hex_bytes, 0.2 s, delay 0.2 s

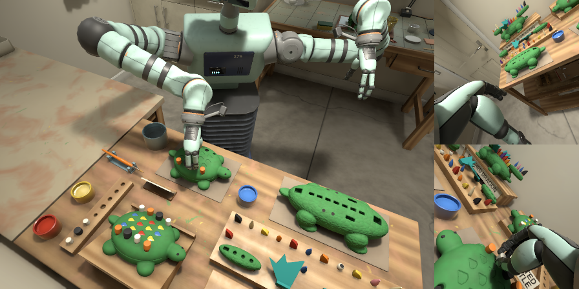R -55 552 422, 1 99 -11, -18 -10 -98, 4, tips 13 32 104, 20 48 106, 5 49 104. L 426 425 627, 0 100 0, -7 0 100, 81, tips 13 10 103, 18 -89 104, 3 -90 105. Base. Camera 632, 1 74 67, 100 -2 0

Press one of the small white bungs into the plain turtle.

7FA7EF83A800800800FFF7FF80E800800800800800800800800800800800800800000800800800800800800800800800800800800
